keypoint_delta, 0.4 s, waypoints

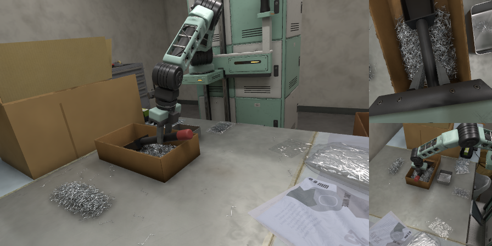R -112 301 725, -22 96 16, 59 0 81, 28. Camera 394, -4 33 94, 99 13 0

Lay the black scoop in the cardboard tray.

R497511492513499525482499482
